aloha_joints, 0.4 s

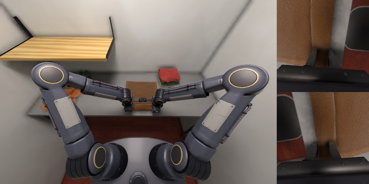R joints 15 37 35 125 -70 41 -14, 388 -115 819, 16 6 -98, 99 -4 16, 33. L joints 6 43 36 121 -72 45 -11, 395 58 820, 17 -8 -98, -98 5 -18, 32. Torso joints 461. Base. Head 0 52. Camera 48 0 1468, 61 0 -79, 0 -100 0
[0.110, 0.751, 0.636, 2.111, -1.252, 0.777, -0.185, 0.29, 0.253, 0.644, 0.617, 2.186, -1.216, 0.721, -0.243, 0.30, 0.461, 0.000, 0.000, 0.000, 0.000, 0.908]

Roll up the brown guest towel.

[0.106, 0.755, 0.631, 2.127, -1.321, 0.767, -0.118, 0.20, 0.232, 0.639, 0.589, 2.207, -1.293, 0.689, -0.173, 0.20, 0.460, 0.000, 0.000, 0.000, 0.002, 0.906]
